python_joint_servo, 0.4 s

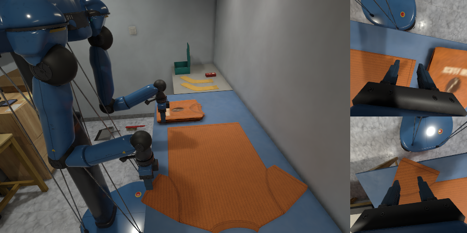R joints 4 -24 132 0 -108 -4, 280 -230 888, 0 0 -100, 0 100 0, 47. L joints 9 -14 125 0 -111 -9, 335 255 888, 0 0 -100, 0 100 0, 47. Torso joints 730. Base. Camera 399 -738 1528, 1 84 -54, 100 -5 -6
right.servo_j([0.074, -0.419, 2.306, 0.002, -1.884, -0.073])
right.gripper.move(0.047)
left.servo_j([0.153, -0.246, 2.179, -0.001, -1.932, -0.153])
left.gripper.move(0.047)
torso.move(0.730)
base.move(0.000, 0.000, 0.000)

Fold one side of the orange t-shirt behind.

right.servo_j([0.075, -0.426, 2.282, 0.002, -1.853, -0.074])
left.servo_j([0.148, -0.262, 2.169, -0.002, -1.864, -0.115])
